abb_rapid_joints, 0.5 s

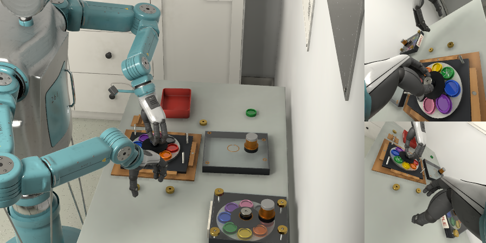R joints 80 74 -80 120 87 -48 -10, 445 -247 93, 1 0 -100, 59 81 1, 70, tips 15 4 124, 23 90 125, 6 90 125. L joints 85 30 -94 121 46 -63 53, 424 2 63, 0 1 -100, -69 72 1, 19, tips 15 -30 124, 24 -63 124, 6 -64 125. Torso joints 269. Base. Camera 690 -1465 1150, -10 82 -57, 99 12 -1
T_ROB_R: MoveAbsJ [79.9,73.8,-80.2,120.4,87.0,-48.2,-10.1], vmax, fine, tool0;
T_ROB_R: g_MoveTo 70.4;
T_ROB_R: Set_thumb [15.0,4.3,124.3];
T_ROB_R: Set_index [23.5,89.7,125.3];
T_ROB_R: Set_middle [6.4,89.7,125.1];
T_ROB_L: MoveAbsJ [85.3,29.5,-93.5,120.5,45.8,-63.1,53.1], vmax, fine, tool0;
T_ROB_L: g_MoveTo 18.7;
T_ROB_L: Set_thumb [15.0,-29.7,123.8];
T_ROB_L: Set_index [24.0,-62.6,124.5];
T_ROB_L: Set_middle [5.9,-64.1,125.1];
Set_torso [269.0];
Set_base [0.0,0.0,0.0];

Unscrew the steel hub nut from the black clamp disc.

T_ROB_R: MoveAbsJ [79.9,73.7,-80.2,120.3,87.0,-48.2,-10.2], vmax, fine, tool0;
T_ROB_R: g_MoveTo 70.0;
T_ROB_R: Set_thumb [15.1,4.2,124.3];
T_ROB_R: Set_index [23.4,89.7,125.3];
T_ROB_R: Set_middle [6.4,89.2,125.1];
T_ROB_L: MoveAbsJ [80.5,10.0,-91.1,114.1,38.0,-109.8,111.8], vmax, fine, tool0;
T_ROB_L: g_MoveTo 3.8;
T_ROB_L: Set_thumb [16.7,-43.7,119.7];
T_ROB_L: Set_index [23.1,-58.1,123.6];
T_ROB_L: Set_middle [5.5,-57.4,122.7];
Set_base [-0.1,0.0,0.0];
